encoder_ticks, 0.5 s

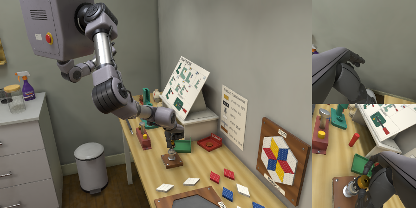R joints -47 39 111 32 -24 -4, 226 -406 102, 0 -1 -100, 96 29 0, 20, tips 15 22 108, 23 70 109, 5 44 74, -11 41 66, -27 38 59. L joints 17 5 91 -35 -87 92, 545 418 300, 38 6 -92, 2 -100 -5, 96, tips 15 12 123, 26 -105 124, 5 -106 125, -16 -106 122, -40 -102 103. Torso joints 678. Camera -637 -1060 779, 70 60 -40, 64 -77 -4
1516,2491,3307,2410,1780,2005,20,15,22,108,23,70,109,5,44,74,-11,41,66,-27,38,59,2243,2105,3088,1647,1058,3099,96,15,12,123,26,-105,124,5,-106,125,-16,-106,122,-40,-102,103,678

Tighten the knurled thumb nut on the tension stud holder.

1647,2631,3240,3014,1494,1172,20,15,22,108,23,71,109,5,44,74,-11,41,66,-27,38,60,2243,2106,3088,1647,1058,3099,96,15,12,123,26,-105,124,5,-106,125,-16,-106,122,-40,-102,103,678
